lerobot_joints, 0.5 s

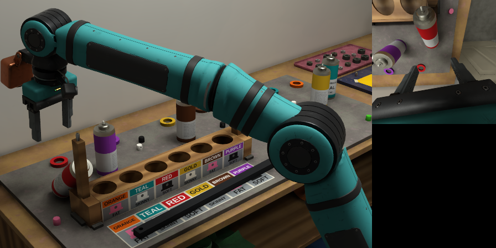R joints -10 23 57 -2 93 16, 885 137 183, 12 -1 -99, 10 99 0, 73. Base. Camera 29 897 738, 49 -75 -44, -84 -55 -1
{"j1.pos": -10.0, "j2.pos": 22.9, "j3.pos": 57.2, "j4.pos": -2.0, "j5.pos": 92.9, "j6.pos": 15.7, "grip.pos": 66, "forward.pos": 0.0, "left.pos": 0.0, "turn_left.pos": 0.0}

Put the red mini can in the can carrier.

{"j1.pos": -9.7, "j2.pos": 21.3, "j3.pos": 59.5, "j4.pos": 0.2, "j5.pos": 100.1, "j6.pos": 21.5, "grip.pos": 66, "forward.pos": 0.0, "left.pos": 0.0, "turn_left.pos": 0.0}
